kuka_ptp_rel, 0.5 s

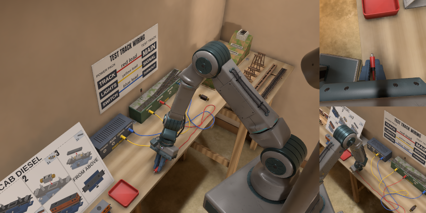R joints -13 47 6 120 63 25 -148, 434 224 26, -12 43 -89, 97 25 -1, 11. Torso joints 578. Camera -186 676 1104, 58 -43 -69, -59 -80 0

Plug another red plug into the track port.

PTP_REL {A1 -4.42, A2 -7.80, A3 -0.71, A4 1.76, A5 12.40, A6 -4.83, A7 20.16}
GRIP(0.0)
